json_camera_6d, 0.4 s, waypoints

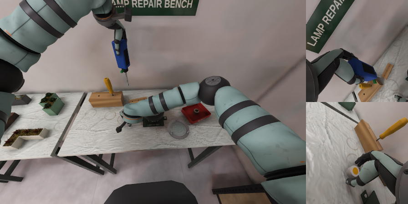R -147 108 591, -1 67 74, -61 -59 53, 50, tips 13 8 104, 18 71 105, 4 70 105. L -122 -208 420, -3 68 73, -6 73 -68, 36, tips 3 -13 103, 18 -59 105, 4 -63 105. Base. Head -4 40. Camera 535, 1 -67 -74
{"right": {"position": [-0.147, 0.108, 0.591], "rotation": [-0.794, 0.446, -0.414, -0.608, -0.592, 0.528], "gripper": 0.050, "thumb": [0.013, 0.008, 0.104], "index": [0.018, 0.071, 0.105], "middle": [0.004, 0.070, 0.105]}, "left": {"position": [-0.122, -0.208, 0.420], "rotation": [0.997, 0.069, -0.021, -0.064, 0.728, -0.683], "gripper": 0.036, "thumb": [0.003, -0.013, 0.103], "index": [0.018, -0.059, 0.105], "middle": [0.004, -0.063, 0.105]}, "base": [0.000, 0.000, 0.000], "head": [-0.077, 0.700]}

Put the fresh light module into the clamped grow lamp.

{"right": {"position": [-0.147, 0.108, 0.591], "rotation": [-0.794, 0.447, -0.413, -0.608, -0.593, 0.528], "gripper": 0.039, "thumb": [0.013, 0.014, 0.104], "index": [0.018, 0.066, 0.105], "middle": [0.004, 0.065, 0.105]}, "left": {"position": [-0.123, -0.209, 0.419], "rotation": [0.997, 0.068, -0.021, -0.064, 0.730, -0.681], "gripper": 0.021, "thumb": [0.012, -0.046, 0.094], "index": [0.017, -0.039, 0.098], "middle": [0.004, -0.050, 0.100]}, "base": [0.000, 0.001, 0.000], "head": [-0.075, 0.699]}
